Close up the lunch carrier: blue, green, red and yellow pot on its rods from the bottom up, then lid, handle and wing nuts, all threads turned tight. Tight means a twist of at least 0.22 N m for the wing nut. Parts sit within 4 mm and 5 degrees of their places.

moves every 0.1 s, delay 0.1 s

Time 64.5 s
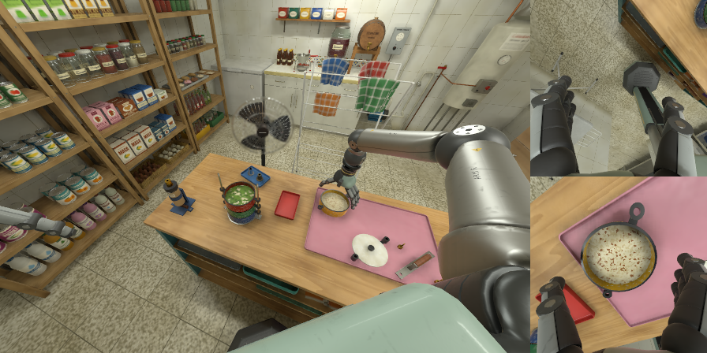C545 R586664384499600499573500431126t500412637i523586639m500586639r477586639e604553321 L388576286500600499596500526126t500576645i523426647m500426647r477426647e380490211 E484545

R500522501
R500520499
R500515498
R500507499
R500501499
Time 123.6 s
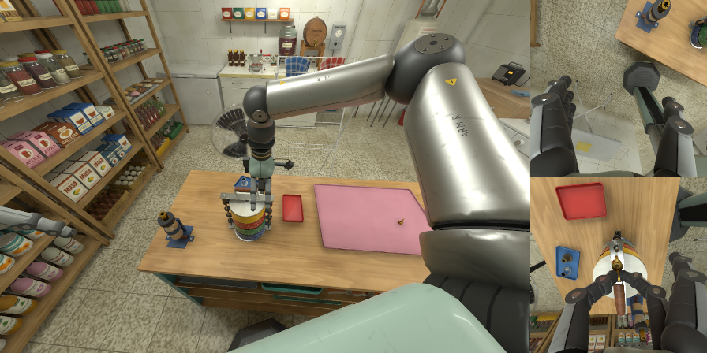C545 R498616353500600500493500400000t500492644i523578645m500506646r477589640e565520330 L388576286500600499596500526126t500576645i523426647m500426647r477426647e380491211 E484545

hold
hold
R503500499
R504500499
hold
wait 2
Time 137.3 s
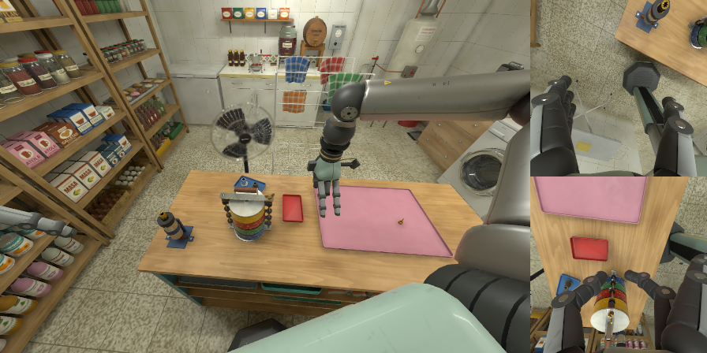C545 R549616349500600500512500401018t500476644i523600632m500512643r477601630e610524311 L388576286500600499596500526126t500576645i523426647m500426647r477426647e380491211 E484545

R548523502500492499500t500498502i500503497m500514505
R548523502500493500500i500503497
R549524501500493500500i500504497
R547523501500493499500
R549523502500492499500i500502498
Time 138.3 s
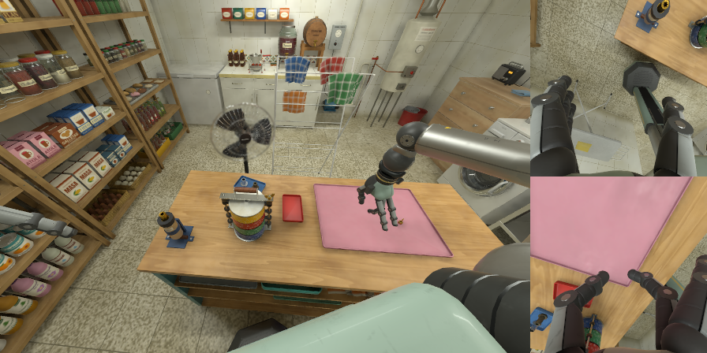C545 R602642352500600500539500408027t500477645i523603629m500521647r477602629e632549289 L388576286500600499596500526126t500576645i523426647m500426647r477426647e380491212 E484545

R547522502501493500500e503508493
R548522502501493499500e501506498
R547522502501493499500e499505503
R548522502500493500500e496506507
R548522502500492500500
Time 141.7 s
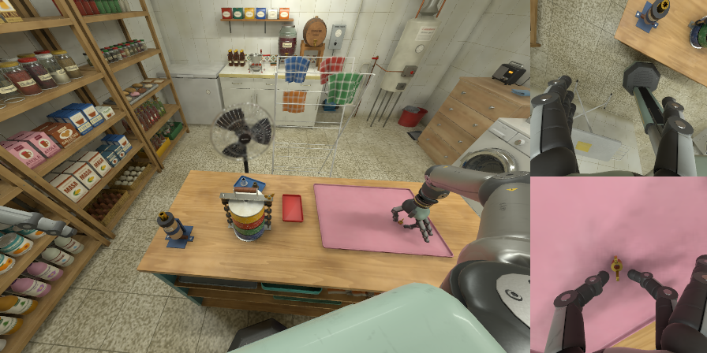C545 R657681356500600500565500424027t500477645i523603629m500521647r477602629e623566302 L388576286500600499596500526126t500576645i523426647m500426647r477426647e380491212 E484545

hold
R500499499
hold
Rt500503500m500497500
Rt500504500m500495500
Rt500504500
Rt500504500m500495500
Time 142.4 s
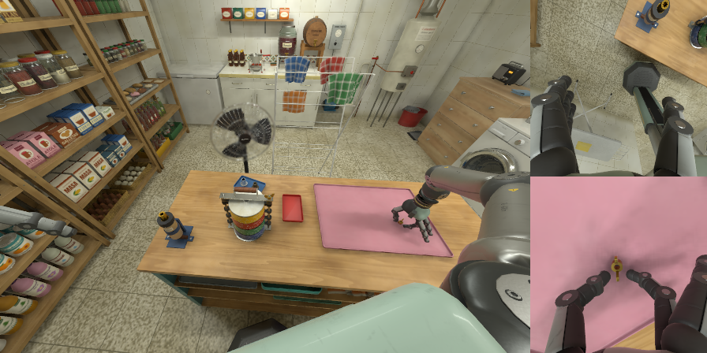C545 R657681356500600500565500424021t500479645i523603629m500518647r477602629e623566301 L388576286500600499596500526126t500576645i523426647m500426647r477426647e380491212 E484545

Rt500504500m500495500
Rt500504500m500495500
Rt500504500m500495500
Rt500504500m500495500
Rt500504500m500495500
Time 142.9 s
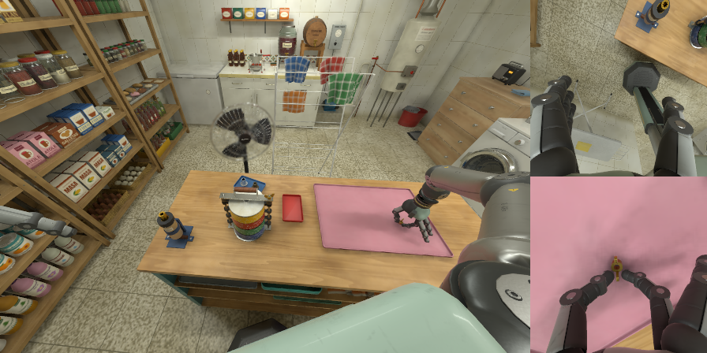C545 R657681356500600500565500424009t500485645i523603629m500511647r477602629e623566301 L388576286500600499596500526126t500576645i523426647m500426647r477426647e380491212 E484545

Rt500504500m500495500
Rt500504500m500495500
Rt500502501m500499500
Rt500508496i500498502m500485492r500498502
Rt500518490i500494505m500472482r500494505
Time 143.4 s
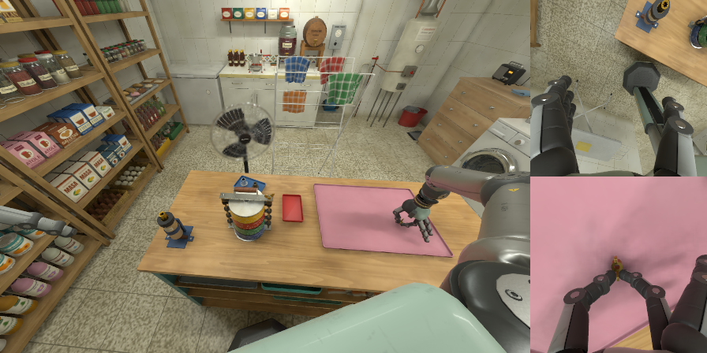C545 R657681356500600500565500424001t500488645i523603629m500507647r477602629e623566302 L388576286500600499596500526126t500576645i523426647m500426647r477426647e380491212 E484545

Rt500525485m500463473
Rt500523486i500494505r500494505
Rt500523487i500494505r500494505
Rt500518491i500494505m500470482r500493505
R499493499t500512494i500493505m500478488r500493505
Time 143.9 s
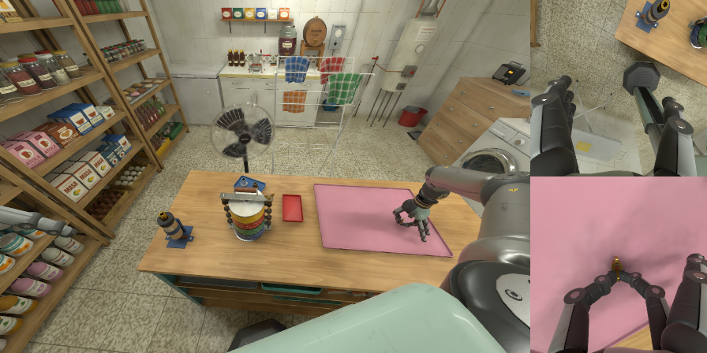C545 R657681356500600500565500424000t500491643i523595636m500505646r477594636e623566301 L388576286500600499596500526126t500576645i523426647m500426647r477426647e380491212 E484545

R499485499t500509496i500494504m500482491r500494504
R499474499i500497502r500494503
R496463498i500498501r500496502
R488456498500501500500i500498501r500497502
R475456498500503500500t500512495m500480490r500495502
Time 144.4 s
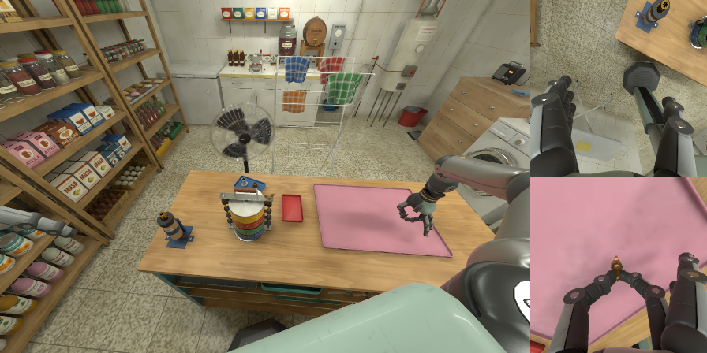C545 R656668356500600501565500424000t500490644i523588641m500506646r477585642e627560297 L388576286500600499596500526126t500576645i523426647m500426647r477426647e380491211 E484545

R463463498499504500500t500514493i500497502m500477486r500496502
R453472499499505500500t500517492i500497502m500473484r500498501
R447479499500506500500t500519490i500498501m500470481r500497501
R446482499500507501500t500520489m500469479r500498501
R446482498500507501500t500521488m500467477r500498501
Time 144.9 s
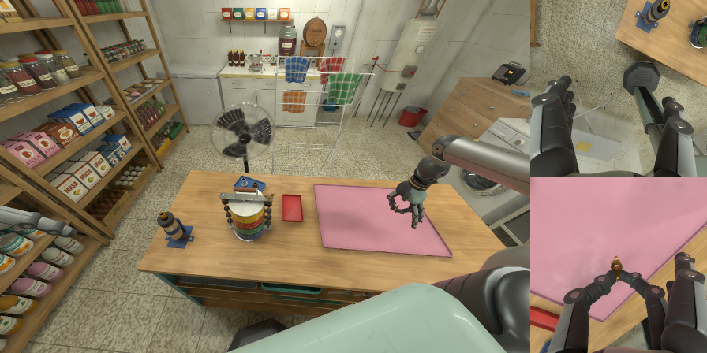C545 R634652356501600501558500418000t500490644i523584643m500505646r477580644e633554287 L388576286500600499596500526126t500576645i523426647m500426647r477426647e380491212 E484545

R447482498500507500500t500523486i500499500m500464474r500498501
R447482499499506500500t500521488i500498501m500467477
R445482499499506501500t500522488i500497501m500466476
R446482499500507501500t500522487i500497501m500464474e491492517 Le500500503
R446482499500507500500
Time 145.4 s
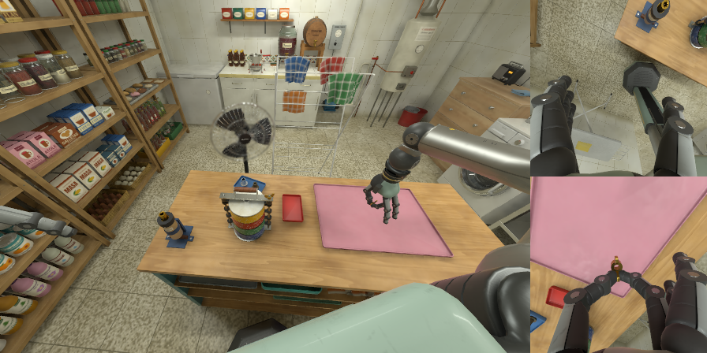C545 R605643356500600500547500412000t500491643i523581644m500505646r477578645e632552290 L388576286500600499596500526126t500576645i523426647m500426647r477426647e380491212 E484545

R446481499500507500500i500497501
R447483498500506501500e482489524
R447483499500506501500e478480527
R447482499500507500500e474474529
R446481499500507500500e472473528
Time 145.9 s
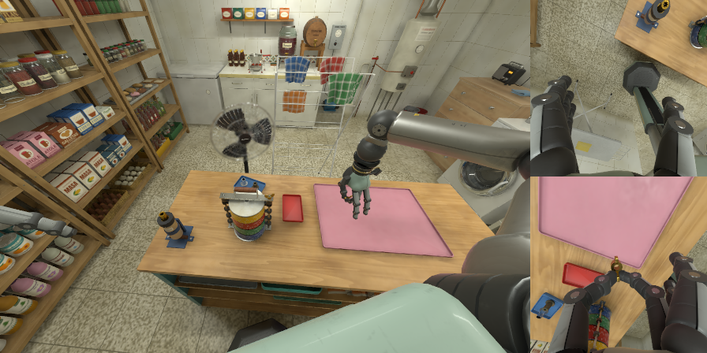C545 R575633356500600500536500407000t500491643i523578645m500505646r477578645e624545302 L388576286500600499596500526126t500576645i523426647m500426647r477426647e380491212 E484545

R448482499500506501500e470476526
R447482499500506501500e467476525
R447482498500507500500e462475525
R448482498500507500500e461479523
R447482499500507501500e460483521
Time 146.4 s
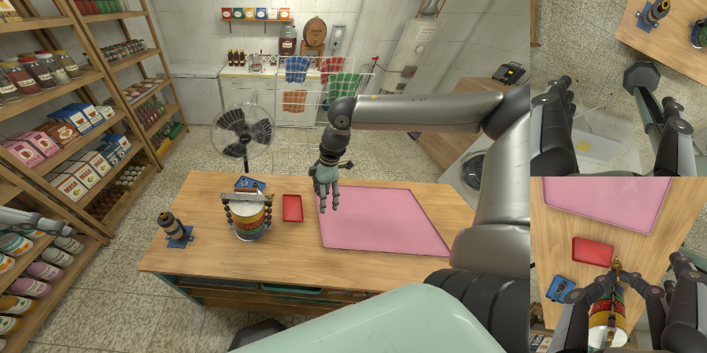C545 R547624356501600500524500403000t500491643i523578645m500505646r477578645e607531316 L388576286500600499596500526126t500576645i523426647m500426647r477426647e380491211 E484545

R446482499500506501500t500520489m500467477e456479518
R448482499500506500500t500521489m500465476e454480516
R447481499500507500500t500516492i500498501m500472483r500498500e454484514
R447482499500507501500t500510495i500497502m500480489r500498501e453484510
R448484499500506501500t500509496i500498501m500482491e451482506
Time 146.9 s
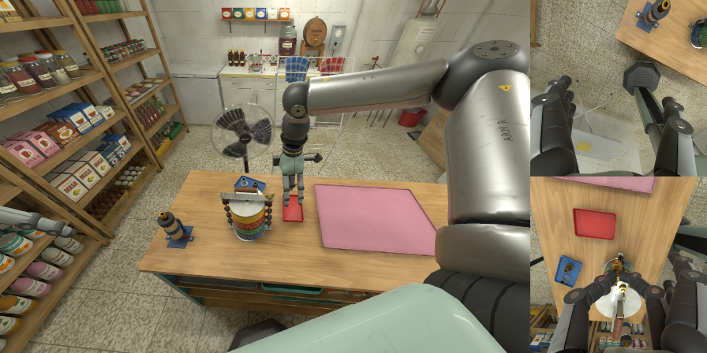C545 R518614356501600500512500401000t500490644i523577645m500505646r477576646e584521326 L388576286500600499596500526126t500576645i523426647m500426647r477426647e380491211 E484545

R447485499501506500500e450487505
R447488499501505500500i500501499r500501499e450495505
R446491499500505501500e449500504
R445493499500505501500e447502501
R447496498500504501500e445498495
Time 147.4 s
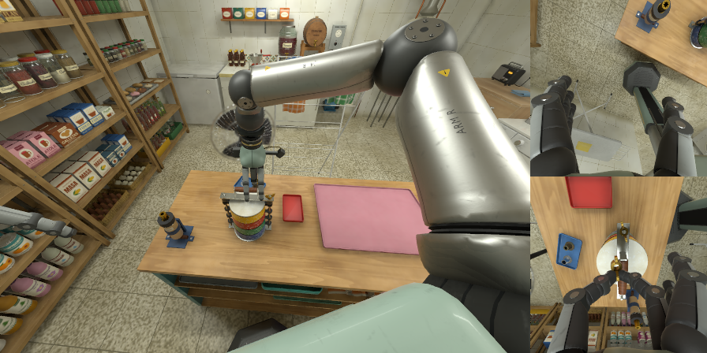C545 R488608356500600500501500400000t500489644i523577645m500505646r477577645e557515329 L388576286500600499596500526126t500576645i523426647m500426647r477426647e380491211 E484545

R445497498500503501500e442498490
R446498499501504500500e442504488
R451504499501504500500e447512489
R462513499t500512495i500501500m500480489
R477519500501501501500t500514493m500477486
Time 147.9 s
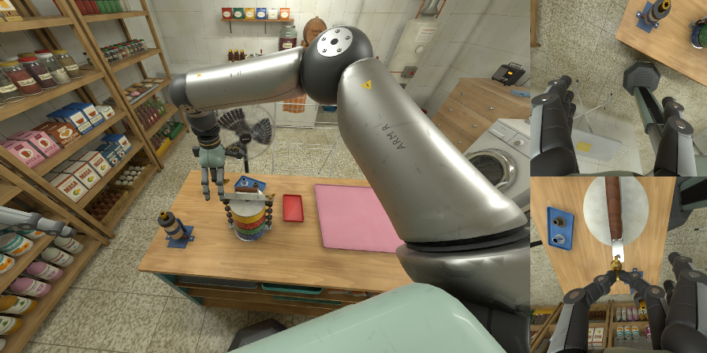C545 R459609356501600500494500400000t500489644i523577645m500505646r477577645e528517324 L388576286500600500596500526126t500576645i523426647m500426647r477426647e381491211 E484545

R491519500500501501500t500516492m500475485
R500513500t500517492m500473484
R502506499
hold
Rt500516492
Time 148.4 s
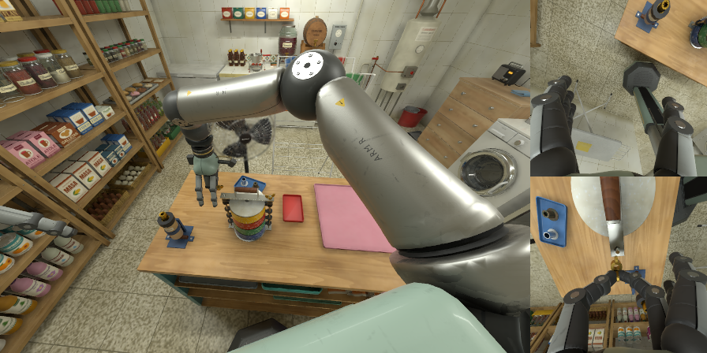C545 R454617356500600500493500400000t500490644i523578645m500505646r477577645e520523323 L388576286500600499596500526126t500576645i523426647m500426647r477426647e381491211 E484545

Rt500511495i500498501m500481489r500499501
Rt500510496i500499500m500482491
hold
Rr500501500
hold
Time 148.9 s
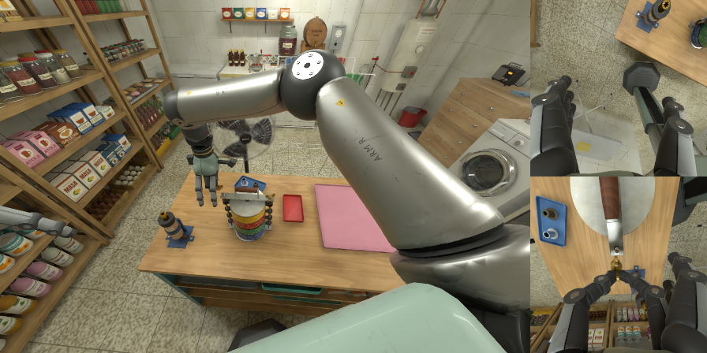C545 R454617356500600500493500400000t500489644i523577645m500505646r477577646e520523324 L388576286500600499596500526126t500576645i523426647m500426647r477426647e381491211 E484545

hold
hold
R503499498
R504499498
hold
hold
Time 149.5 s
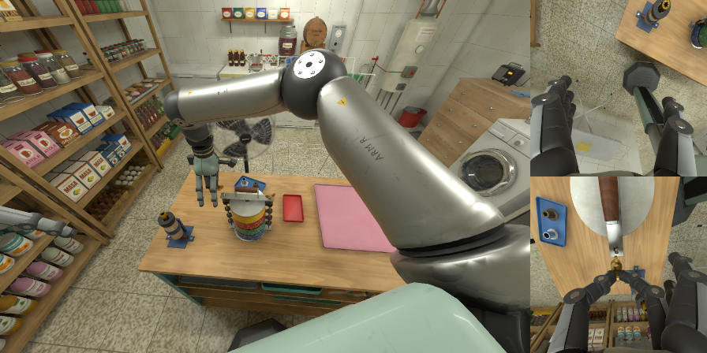C545 R455616356500600500493500400000t500489644i523577645m500505646r477578645e521523324 L388576286500600499596500526126t500576645i523426647m500426647r477426647e381491211 E484545

hold
hold
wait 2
R503501499499500499500
R505502499497500499500
R506503499495500498500
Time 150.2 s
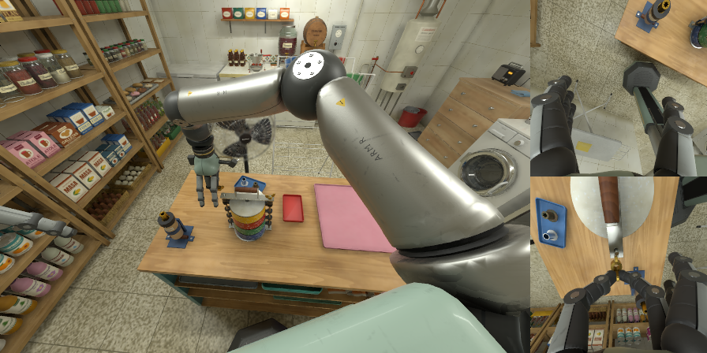C545 R455617356501600498493498400000t500489644i523577645m500505646r477578645e520523324 L388576286500600499596500526126t500576645i523426647m500426647r477426647e381491211 E484545

R506504500494499498500
R506504499494499498500
R506504499495500498500
R504506499497500499500
R503507498
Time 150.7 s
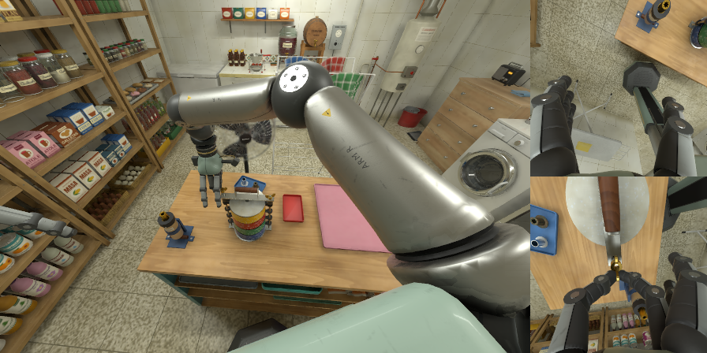C545 R457620356505599488494489401000t500489644i523577645m500505646r477578646e516527323 L388576286500600499596500526126t500576645i523426647m500426647r477426647e381491211 E484545

hold
R502501499500500500500
hold
hold
R501500499
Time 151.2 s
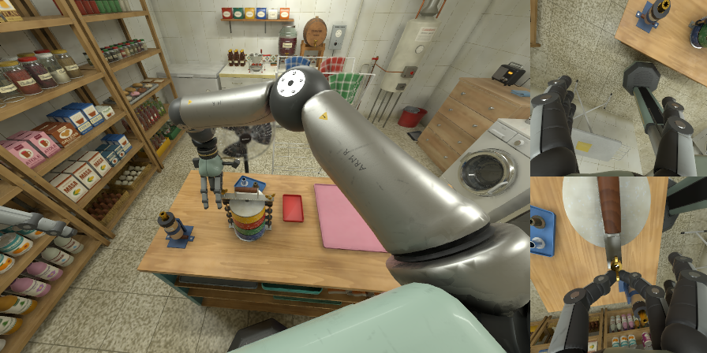C545 R458621356505599488494488401000t500489644i523577645m500505646r477578646e516528323 L388576286500600499596500526126t500576645i523426647m500426647r477426647e381491211 E484545

R501501499
R501503499
R501504499
R502505499
R502505499
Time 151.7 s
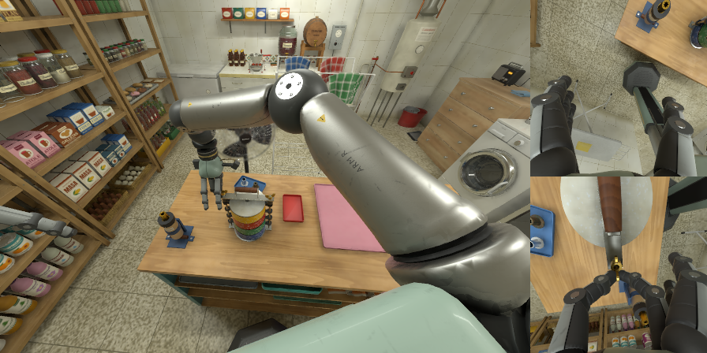C545 R457623356505599488494488401000t500489644i523577645m500505646r477578646e515529323 L388576286500600499596500526126t500576645i523426647m500426647r477426647e381491211 E484545

R502503498
hold
Rt500513494i500501500m500479488r500500499
R501501499t500516492m500475485
Rt500518491m500472482
Rt500520489m500468479
Rt500516492m500474484
Rt500506498m500491496
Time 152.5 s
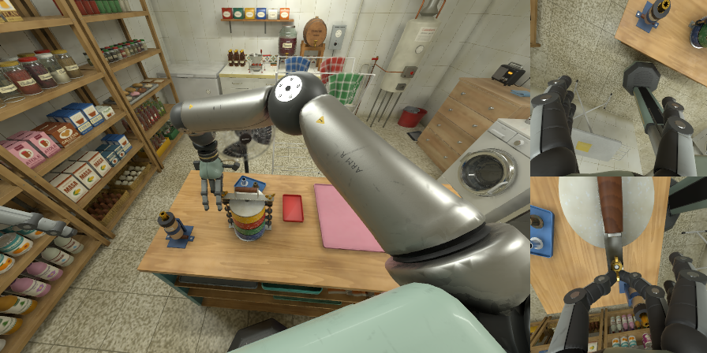C545 R457624356505599488494488401000t500490644i523578645m500506646r477578645e515530323 L388576286500600499596500526126t500576645i523426647m500426647r477426647e381491211 E484545

Rt500499500m500501500
hold
Rt500499500
Rt500499500m500500499
Rt500497500m500502500
Rt500492500i500508496m500509500r500508496
Rt500486500i500515491m500513500r500513493
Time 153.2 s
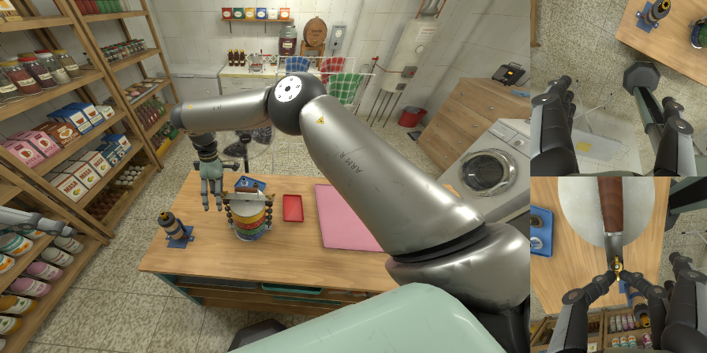C545 R457625356505599488494488401004t500487644i523578645m500509646r477578644e515530323 L388576286500600499596500526126t500576645i523426647m500426647r477426647e381491211 E484545

Rt500486500i500519488m500514500r500518490
Rt500487500i500515490m500512500r500513492
Rt500488500i500510492m500512500r500511492
Rt500488500i500506495m500511500
Rt500490500m500510500r500504497
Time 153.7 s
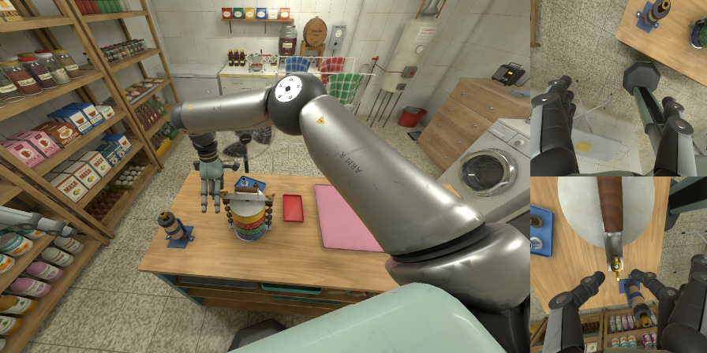C545 R457625356505599488494488401041t500469644i523599632m500528646r477598633e515530323 L388576286500600499596500526126t500576645i523426647m500426647r477426647e381491211 E484545

Rt500495500r500503497
Rr500502498
R502499498
R504499496502500501500
R505498494504501501500
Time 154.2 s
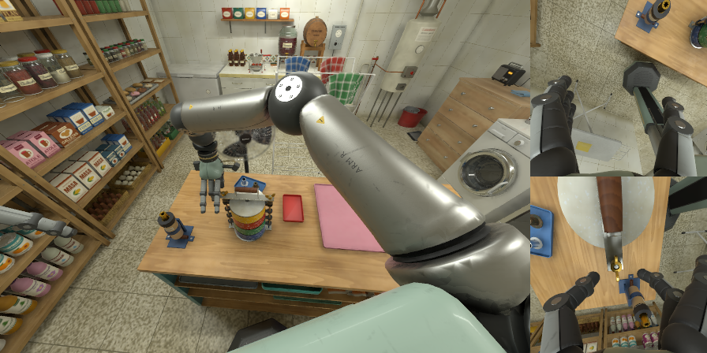C545 R457625355505599488494488401055t500462644i523602629m500535646r477602630e515530323 L388576286500600499596500526126t500576645i523426647m500426647r477426647e381491211 E484545

R507497493505501502500
R507497492506501502500
R507496491506501502500
R506496491505500502500
R509498493503500502500
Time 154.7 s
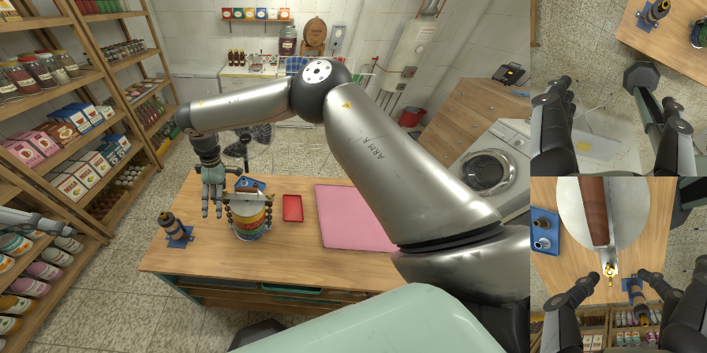C545 R460623352501600498492498400055t500462644i523602629m500535646r477602630e525526327 L388576286500600499596500526126t500576645i523426647m500426647r477426647e381491211 E484545

R512499494
R514499491
R514499486
R509500482
R501500480t500501500
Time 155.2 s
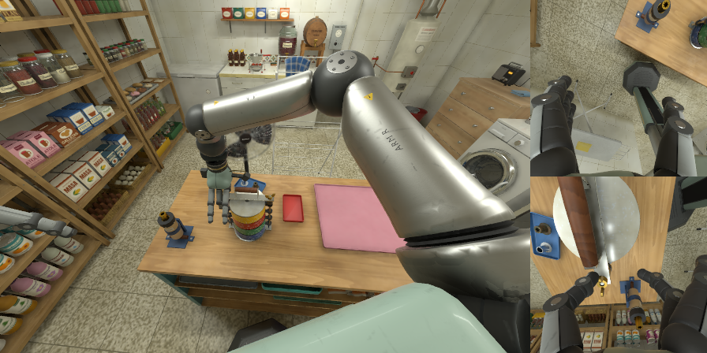C545 R465623347500600500492500400057t500461645i523602629m500535646r477602630e533524329 L388576286500600499596500526126t500576645i523426647m500426647r477426647e381491211 E484545

R493499482t500503500
R486499487
R483499495t500504500
R482500503t500504500
R485500511t500504500
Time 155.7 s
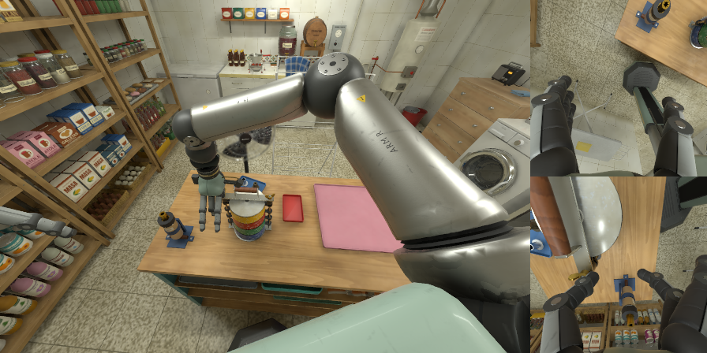C545 R459623342500600500492500400055t500462645i523602629m500535646r477602630e529525328 L388576286500600499596500526126t500576645i523426647m500426647r477426647e380491211 E484545

R490500517
R498500519t500500501
R506500518t500497501
R514500514
R520499508t500494501e512497504
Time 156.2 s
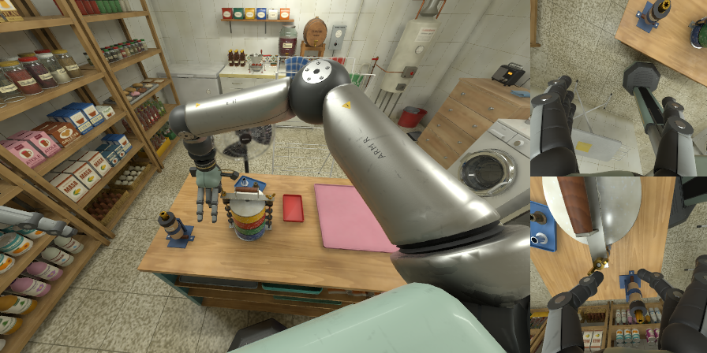C545 R457623350500600500493500400050t500468645i523602629m500535646r477602630e525527327 L388576286500600500596500526126t500576645i523426647m500426647r477426647e381491212 E484545

R523499499t500494501e517493504
R522499491t500494500e517495504
R517500484t500496500
R510499481
R501499480
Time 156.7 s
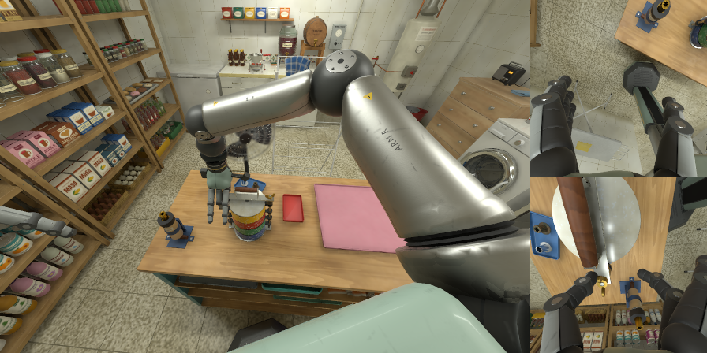C545 R465623347500600500493500400059t500459645i523602629m500535646r477602630e533524329 L388576286500600499596500526126t500576645i523426647m500426647r477426647e381491211 E484545

R493499482t500503499
R486500488
R483500495t500505499
R483499503t500506499
R485499510t500505500
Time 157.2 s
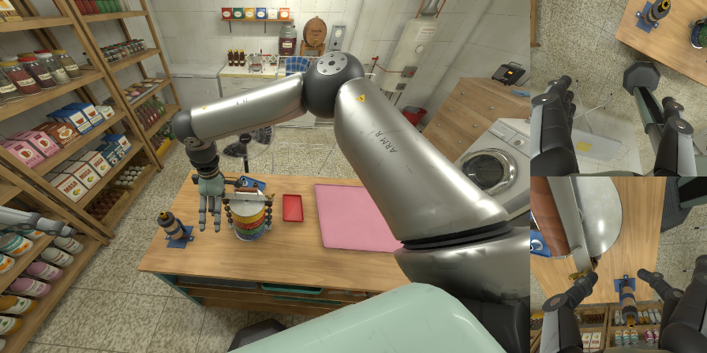C545 R459624341500600500492500400057t500461645i523602629m500535646r477602630e529525328 L388576286500600499596500526126t500576645i523426647m500426647r477426647e380491211 E484545

R491499516t500503500
R498500520
R506500519t500498500
R514500515t500496501
R520500508t500494501
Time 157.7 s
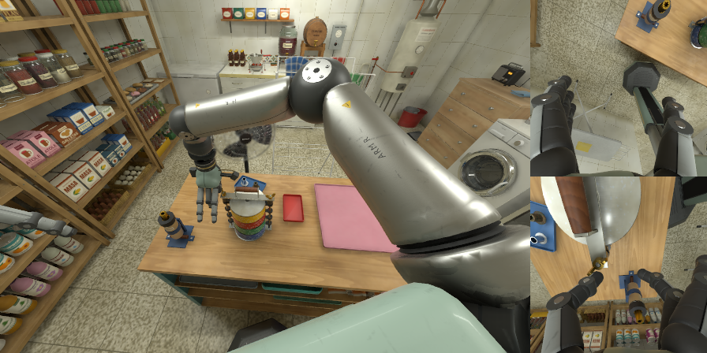C545 R457623350500600500493500400050t500468644i523602629m500535646r477602630e525526327 L388576286500600500596500526126t500576645i523426647m500426647r477426647e381491212 E484545

R523500500t500494501
R522499491t500494501
R517499485
R509499481
R501500480e499497499
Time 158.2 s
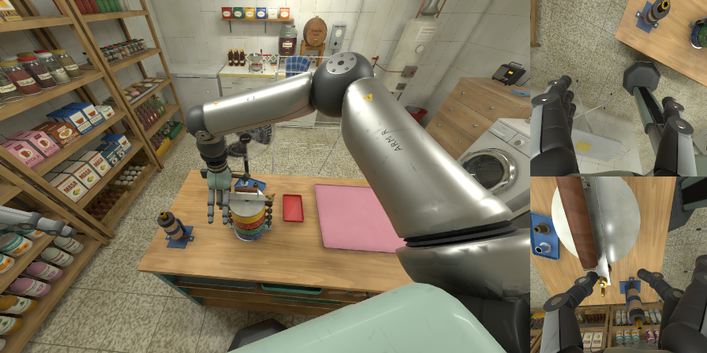C545 R465624347500600500493500400059t500459645i523602629m500535646r477602630e533525329 L388576286500600499596500526126t500576645i523426647m500426647r477426647e381491211 E484545

R493500483t500502499
R486499487t500504499
R483499495
R483499503t500505500
R486499511t500505500
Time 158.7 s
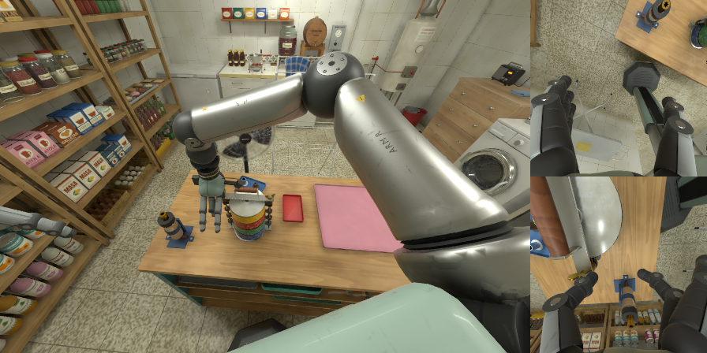C545 R459624341500600500492500400057t500461645i523602629m500535646r477602630e529525328 L388576286500600499596500526126t500576645i523426647m500426647r477426647e380491211 E484545

R490500517
R498500519
R506500519t500498500
R514500514t500496500
R520500509t500495500
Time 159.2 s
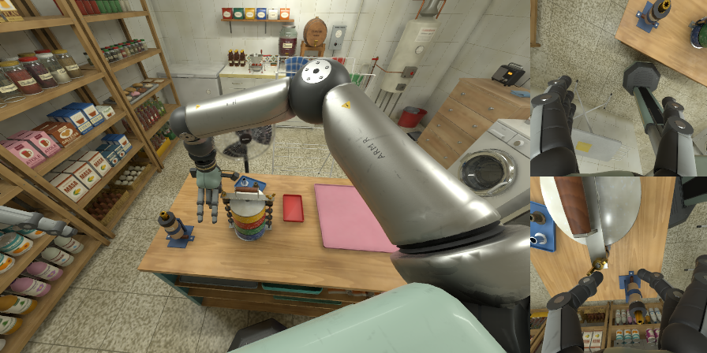C545 R457624350500600500493500400050t500468644i523602629m500535646r477602630e525527327 L388576286500600500596500526126t500576645i523426647m500426647r477426647e381491212 E484545

R523499500t500494501
R522499492t500494501
R517499485
R510499480
R500499480t500501500
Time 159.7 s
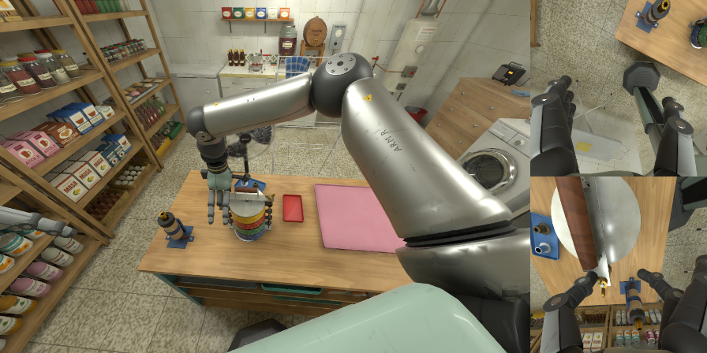C545 R465624347500600500493500400059t500459645i523602629m500535646r477602630e533525329 L388576286500600499596500526126t500576645i523426647m500426647r477426647e380491211 E484545

R492500483t500503500
R486500488
R483500495t500505499
R483499504t500506499
R485499511
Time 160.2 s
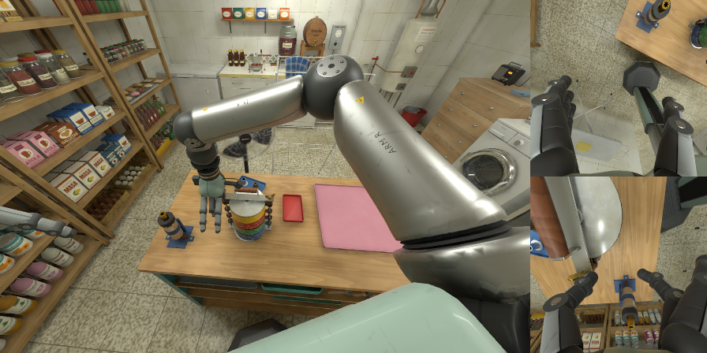C545 R459625341501600500492500400057t500461645i523602629m500535646r477602630e529526328 L388576286500600499596500526126t500576645i523426647m500426647r477426647e380491211 E484545

R491499516t500503500
R498500519e491500496
R506500519t500498500e498499499
R513499515t500496501
R519499509t500494501
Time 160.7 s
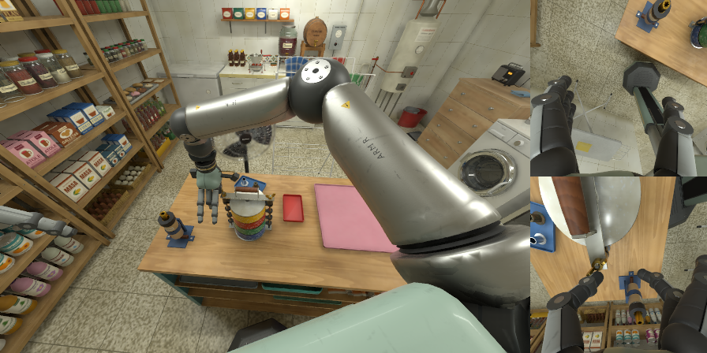C545 R457625350500600500493500400049t500468644i523602629m500535646r477602630e524527327 L388576286500600500596500526126t500576645i523426647m500426647r477426647e381491212 E484545

R520500501t500493501
R518499496t500494501
R513499493t500496500
R507499494
R503499496
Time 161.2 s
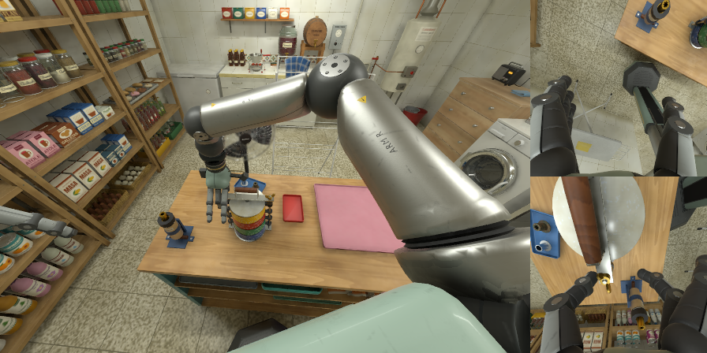C545 R464625349500600500493500400058t500460645i523602629m500535646r477602630e531525329 L388576286500600499596500526126t500576645i523426647m500426647r477426647e380491211 E484545

Rt500502500
Rt500503500
R502498499t500500499m500499500
R503493499500497500500t500500499m500495500
R502486498500493500500
